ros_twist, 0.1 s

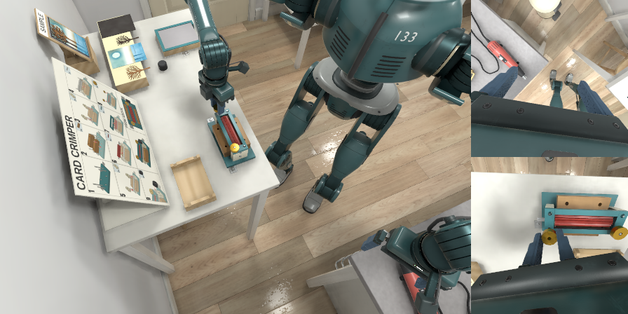R 358 -291 110, 0 0 -100, 26 97 0, 25. L 498 299 202, 0 0 -100, 0 -100 0, 110. Base. Camera 761 78 832, -37 -27 -89, -61 79 1

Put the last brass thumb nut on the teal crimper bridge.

right_twist: {linear: {x: -0.004, y: 0.001, z: -0.014}, angular: {x: 0.00, y: 0.00, z: 0.00}}
right_gripper: {position: 0.000}
left_twist: {linear: {x: 0.000, y: 0.000, z: 0.000}, angular: {x: 0.00, y: 0.00, z: 0.00}}
left_gripper: {position: 0.110}
cmd_vel: {linear: {x: 0.000, y: 0.000}, angular: {z: 0.00}}
